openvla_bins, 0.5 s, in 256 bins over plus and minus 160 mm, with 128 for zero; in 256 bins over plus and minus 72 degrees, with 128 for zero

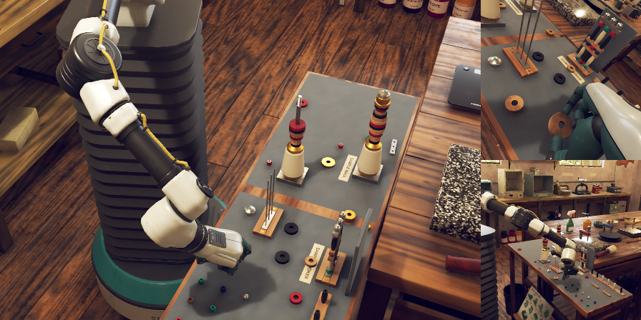R -37 211 1239, -3 60 80, 99 -6 9, 19, tips 17 22 107, 17 69 108, 6 44 69, -10 40 61, -21 40 55. Base. Camera 1895, 1 -74 -67

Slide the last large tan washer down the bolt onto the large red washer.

193 37 118 135 106 112 44 128 128 128 128 128 128 128 128 127 128 129 127 128 129 127 128 128 128
